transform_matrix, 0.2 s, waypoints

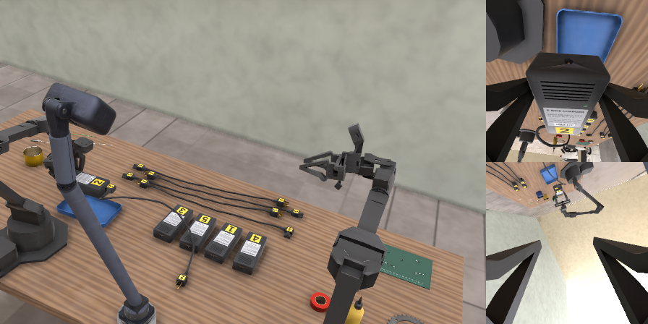R 393 -243 418, -24 96 -17, -93 -18 31, 66. L 230 459 138, -1 -32 -95, 98 19 -7, 65. Camera -580 -531 1072, 75 36 -56, 50 -86 10
right matrix: -0.265 -0.934 -0.238 0.393 -0.231 -0.178 0.956 -0.243 -0.936 0.308 -0.169 0.418; gripper: 0.066
left matrix: -0.199 0.980 -0.011 0.230 0.929 0.186 -0.319 0.459 -0.310 -0.074 -0.948 0.138; gripper: 0.065

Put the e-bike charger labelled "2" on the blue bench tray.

right matrix: -0.265 -0.935 -0.237 0.393 -0.230 -0.178 0.957 -0.242 -0.936 0.308 -0.168 0.418
left matrix: -0.143 0.988 0.053 0.248 0.939 0.152 -0.308 0.478 -0.312 0.006 -0.950 0.097; gripper: 0.059
